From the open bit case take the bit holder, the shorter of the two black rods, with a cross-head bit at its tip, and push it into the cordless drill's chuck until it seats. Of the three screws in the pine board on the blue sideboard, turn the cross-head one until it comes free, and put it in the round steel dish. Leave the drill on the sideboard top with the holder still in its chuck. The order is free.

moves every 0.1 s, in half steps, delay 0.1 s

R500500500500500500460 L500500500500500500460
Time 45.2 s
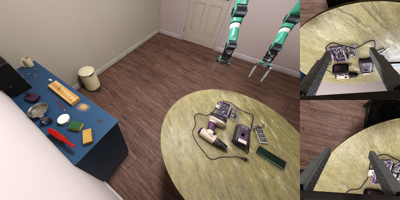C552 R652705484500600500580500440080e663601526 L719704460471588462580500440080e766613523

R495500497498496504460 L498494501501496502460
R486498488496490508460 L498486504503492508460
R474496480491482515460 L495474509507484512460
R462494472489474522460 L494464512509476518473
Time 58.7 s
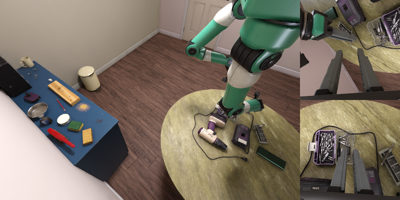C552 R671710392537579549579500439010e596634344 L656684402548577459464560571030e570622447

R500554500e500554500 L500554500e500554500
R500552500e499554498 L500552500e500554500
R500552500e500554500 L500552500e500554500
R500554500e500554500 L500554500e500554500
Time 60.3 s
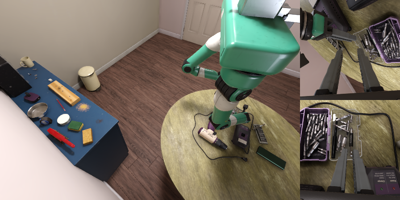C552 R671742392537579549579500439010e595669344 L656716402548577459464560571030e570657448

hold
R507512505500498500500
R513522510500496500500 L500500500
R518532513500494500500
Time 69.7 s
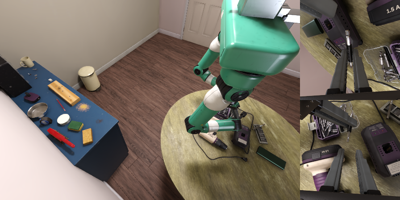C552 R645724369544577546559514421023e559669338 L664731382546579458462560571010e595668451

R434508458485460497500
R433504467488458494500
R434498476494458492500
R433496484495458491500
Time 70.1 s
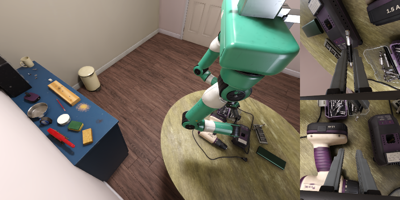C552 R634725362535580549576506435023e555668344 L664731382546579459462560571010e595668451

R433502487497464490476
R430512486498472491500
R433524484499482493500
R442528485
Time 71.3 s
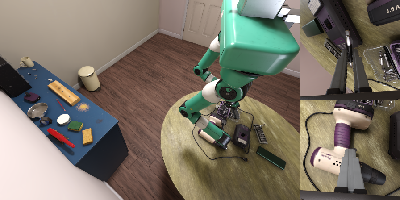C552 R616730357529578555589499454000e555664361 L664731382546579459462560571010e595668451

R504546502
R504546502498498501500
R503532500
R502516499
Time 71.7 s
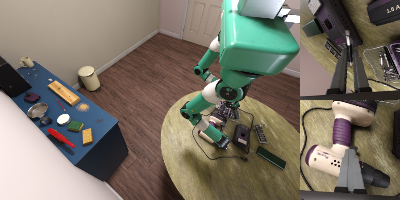C552 R617737357529578555589499455000e556665358 L664731382546579459462560571010e595668451

hold
R500500500500500500500
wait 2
R500502500
R500506500
R500512500
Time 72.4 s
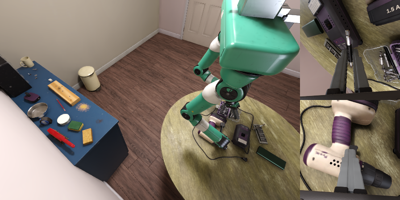C552 R617738357528579555589499455000e557666357 L664731382546579459462560571010e595668451

R500514500
R500514500
R500518503500500500500
R500518503
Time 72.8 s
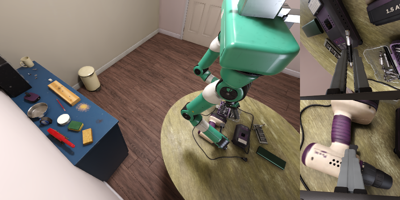C552 R617740357528578555589499455000e557666357 L664731382546579459462560571010e595668451

L500500500
hold
hold
hold
R498490501498502501540
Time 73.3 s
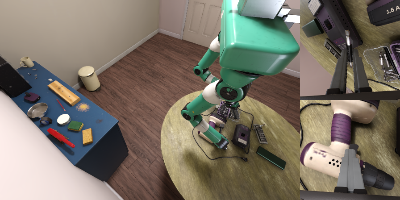C552 R617741357529578556589499455000e558666357 L664731382546579459462560571010e595668451

R497480505498502501540
R497480512500500500540
R496492521500500500540
R496506527500500500540
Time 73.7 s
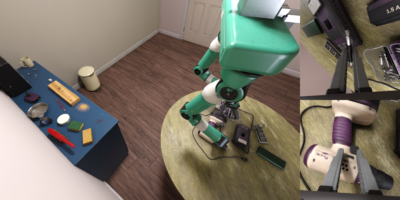C552 R617738359529578555589499455033e556666358 L664731382546579459462560571010e595668451

R495512529500500500527
R495514532
R497514531
R497516531
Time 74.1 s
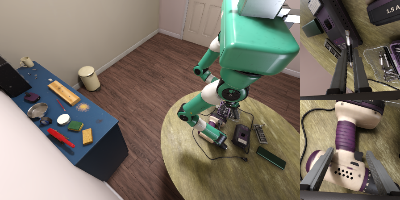C552 R616740363528579555589499455067e552665355 L664731382546579459462560571010e595668451

R498518530
R502524532
R508532532
R513540533
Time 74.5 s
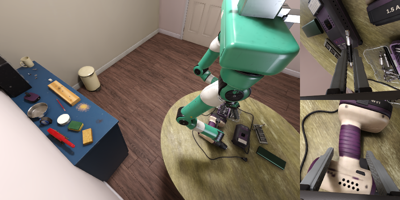C552 R616744369528579555589499455067e548664349 L664731382546579459462560571010e595668451

R517544535
R516546533
R517542530
R511528520
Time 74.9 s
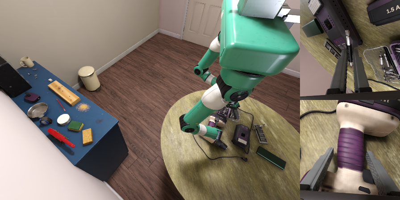C552 R618751374528578555589499455067e551666339 L664731382546579459462560571010e595668451

R506514511
hold
hold
hold
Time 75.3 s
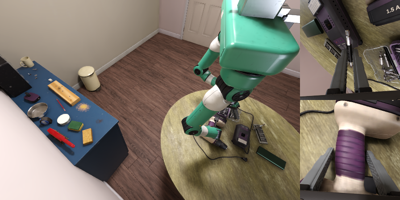C552 R620754376529578555589499455067e555668336 L664731382546579459462560571010e595668451

R498500501500500500460
R497500500500500500460
R500500500500500500460
R500500500500500500460
R500500500500500500490
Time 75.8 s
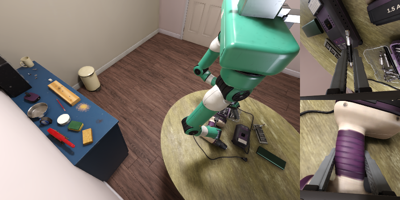C552 R620754376529578555589499455051e554667336 L664731382546579459462560571010e595668451

R500500500500500500490
R500500500500500500490
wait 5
R500496500 L500494500
R500482500e500482500 L500482500e500482500
R500464500e500464500 L500464500e500464500
R502444499e497446500 L500450500e500448500
R505438496e494442499 L502446499e500444500
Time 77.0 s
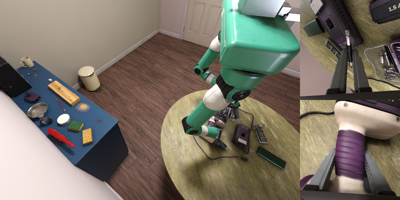C552 R619752377528578556589501455051e555666336 L664728382546579459462560571010e595666451

R501436494e490444500 L500452500e500448500
R499454496498500497500e496462498 L500468500e500464500
hold
hold
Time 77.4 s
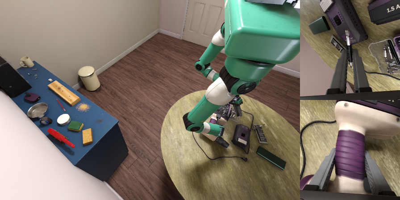C552 R619743376528578556589500455051e555657336 L664720382546579459462560571010e595657451

hold
hold
hold
R501472494498500497500 L502506483502508499500
R501450492496500495500 L506512462502516499500
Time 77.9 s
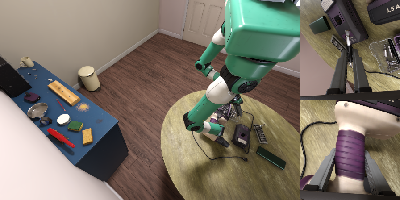C552 R619742376528578555589500455051e555656336 L664719382546579459462560571010e595656451

R505440478496496488500 L510518433503528498500
R508446463496492483500 L513520413503536498500
R513464446496488475500 L514518402503542495500
R516478433493486469500 L515512396502546496500
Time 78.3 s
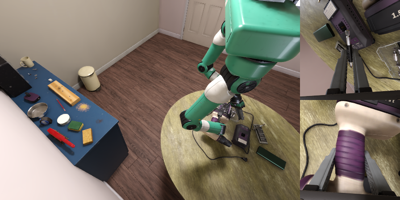C552 R620735374530578555590495457051e550654339 L665722373541579454472559576010e600658446

R518486427491484466500 L513506395501546494500
R520490425490484465500 L514500392499546493500
R520490425490484465500 L514494392498546491500
R515490426491484466500 L512490390497546490500
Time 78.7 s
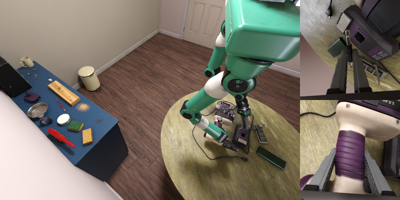C552 R622733363539573556591478466051e555655354 L667724356531578446495558581010e610660435

R514490435493486469500 L511482392496544488500
R510490446494490474500 L509476393494544487500
R507492467 L508468394493544488500
L508462394492544486500
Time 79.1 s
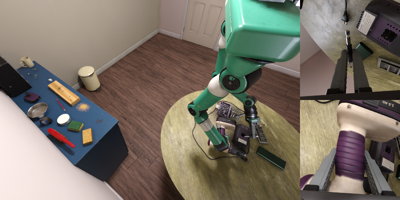C552 R625732352546568557588461475051e566657357 L670722338521575438520559578010e620659423

R501494494498498497500 L508454394490542485500
L506448395489540483500
L502444396489540483500
L495444401488538484500
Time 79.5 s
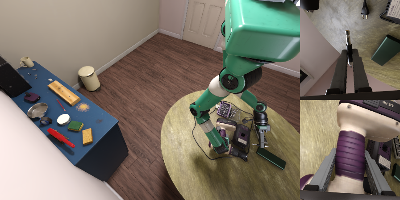C552 R625732350548567557588458476051e568657356 L671715320511571430543560567010e629655410

L473458412489532486500
L450478427491522489500
L433502448495512494500
L430516466
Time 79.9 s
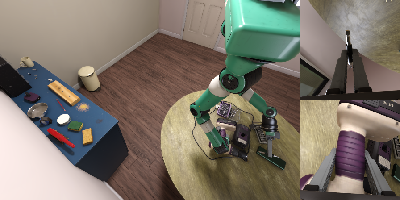C552 R625732350547567557588458476051e568657356 L668707305503566425560560554010e634649400

L440520486
L454518501
L472510507
hold
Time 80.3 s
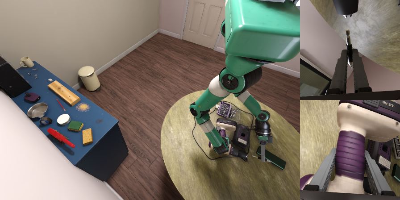C552 R625732350547567557588458476051e568657356 L657710301502565424561559552010e630650399

hold
L502500499
hold
L502500499
hold
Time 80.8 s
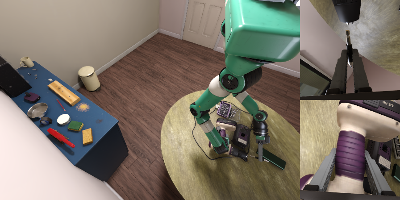C552 R625732350547567557588458476051e568657356 L656711302502565424561559552010e629651400

hold
hold
R503494498
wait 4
L500504497501500502500
L502508496502502503500
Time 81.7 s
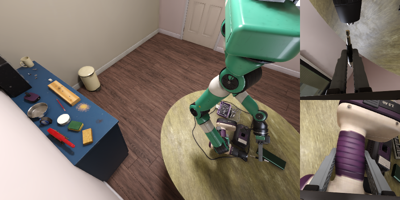C552 R626732350547567557588458476051e568658356 L656711302502565424561559552010e629651400

L502514493505502506500
L503516495506502508500
L502516493506502508500
L502514496505502506500
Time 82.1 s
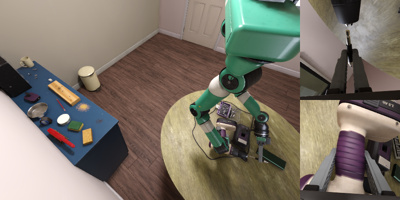C552 R626732350547567557588458476051e568657356 L656713301499567426560560553010e630649397

L502508496
hold
R500494497
hold
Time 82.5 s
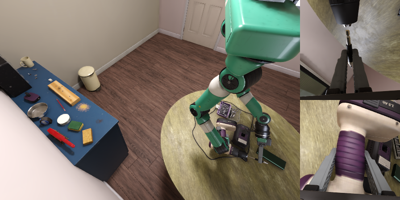C552 R626732350547567557588458476051e568657356 L656715301497568427559561553010e632646395

hold
L497502502
L494504505499498498500
L493504508492492493500
L493498508484484487500
L496494508481482482500
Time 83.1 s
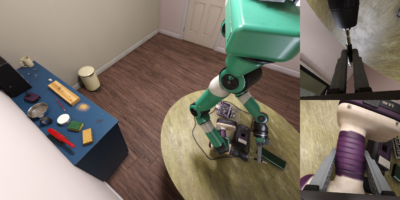C552 R626732350547567557588458476051e568658356 L655715301500567425559560554010e631648396

L497492510482482484500
L499492508487488490500
L499494506493494495500
L498498504
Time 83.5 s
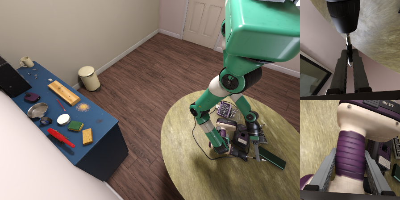C552 R626732350548567557588458476051e568658356 L655714303512559420559561554010e625653403

L500498503
L498498504500500500500
L501496504
L500500500505504503500
